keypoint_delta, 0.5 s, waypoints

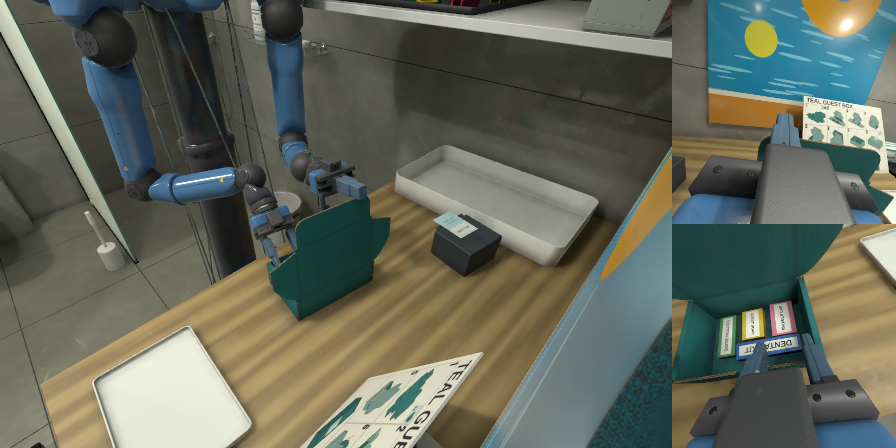R -120 593 620, 43 64 -63, -82 0 -57, 51. L 46 384 596, 56 -20 -80, -82 0 -57, 0. Base. Camera 668, 0 62 79, 100 0 0

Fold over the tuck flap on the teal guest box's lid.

R501500500 L482540525492466505500466510 B500500500
